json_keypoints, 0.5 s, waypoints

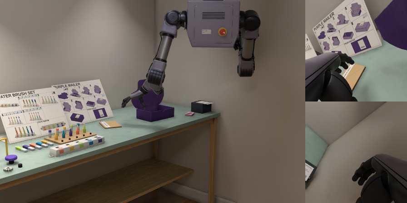R 523 -237 495, 36 -11 -92, 78 59 23, 47, tips 15 16 124, 23 77 125, 5 78 125, -14 78 121, -35 78 109. L 291 480 110, 3 8 -100, -17 -98 -9, 96, tips 15 26 117, 28 -122 114, 5 -123 115, -18 -122 112, -42 -111 97. Base. Camera -2403 185 693, 98 6 -19, 6 -100 0
{"right": {"points": [479.2, -223.2, 605.5, 497.2, -256.3, 486.8, 548.7, -217.3, 502.4], "thumb": [14.8, 16.1, 124.1], "index": [23.2, 77.5, 125.4], "middle": [5.0, 77.7, 125.0], "ring": [-13.6, 78.0, 121.5], "little": [-34.6, 78.4, 109.2]}, "left": {"points": [286.6, 470.0, 229.3, 280.4, 422.9, 104.8, 300.6, 536.7, 114.8], "thumb": [15.2, 26.2, 116.5], "index": [27.8, -121.7, 114.1], "middle": [5.0, -122.5, 114.9], "ring": [-17.7, -121.8, 111.9], "little": [-41.8, -111.4, 96.6]}, "base": [0.0, 0.0, 0.000]}

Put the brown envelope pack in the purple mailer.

{"right": {"points": [479.2, -223.2, 605.5, 497.3, -256.4, 486.9, 548.7, -217.4, 502.4], "thumb": [14.9, 15.9, 124.0], "index": [23.4, 77.6, 125.4], "ring": [-13.7, 78.1, 121.5], "little": [-34.8, 78.5, 109.2]}, "left": {"points": [244.4, 634.2, 213.1, 266.8, 585.2, 91.2, 218.7, 690.7, 95.2], "thumb": [15.1, 28.4, 114.9], "index": [27.6, -121.7, 114.1], "middle": [5.0, -122.6, 114.8], "ring": [-17.7, -121.3, 112.4], "little": [-42.6, -114.5, 93.5]}, "base": [-0.1, 0.0, 0.000]}
